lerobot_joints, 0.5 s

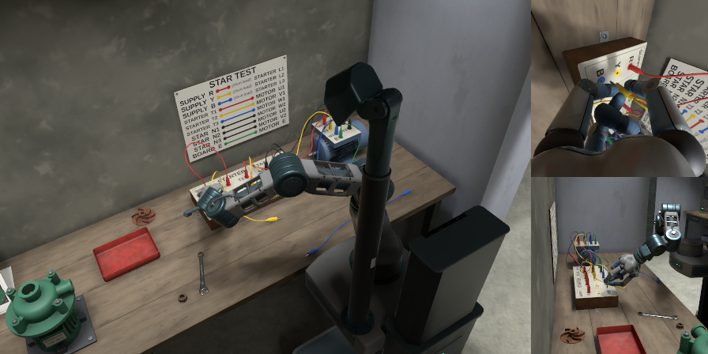R joints 28 -101 62 63 65 35 71, 593 282 879, 70 -26 -67, 40 -63 66, 0, tips 0 -16 157, 25 0 161, 0 -24 98, 1 0 150. Torso joints 561. Base. Camera -532 624 2006, 67 -32 -67, -49 -87 -7
{"j1.pos": 27.9, "j2.pos": -100.5, "j3.pos": 61.9, "j4.pos": 63.3, "j5.pos": 64.5, "j6.pos": 34.6, "j7.pos": 71.2, "grip.pos": 0, "thumb_x.pos": 0.0, "thumb_y.pos": -16.2, "thumb_z.pos": 157.1, "index_x.pos": 24.5, "index_y.pos": 0.0, "index_z.pos": 161.4, "middle_x.pos": 0.0, "middle_y.pos": -23.7, "middle_z.pos": 98.1, "ring_x.pos": 1.0, "ring_y.pos": 0.0, "ring_z.pos": 150.3, "t1.pos": 561.1, "forward.pos": 0.0, "left.pos": 0.0, "turn_left.pos": 0.0}

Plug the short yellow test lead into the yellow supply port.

{"j1.pos": 27.4, "j2.pos": -94.4, "j3.pos": 63.0, "j4.pos": 60.2, "j5.pos": 59.0, "j6.pos": 34.3, "j7.pos": 70.3, "grip.pos": 0, "thumb_x.pos": 0.0, "thumb_y.pos": -15.3, "thumb_z.pos": 157.2, "index_x.pos": 5.6, "index_y.pos": 0.0, "index_z.pos": 153.4, "middle_x.pos": 0.0, "middle_y.pos": -23.9, "middle_z.pos": 97.9, "ring_x.pos": 8.3, "ring_y.pos": 0.0, "ring_z.pos": 144.6, "t1.pos": 561.1, "forward.pos": 0.0, "left.pos": 0.0, "turn_left.pos": 0.0}
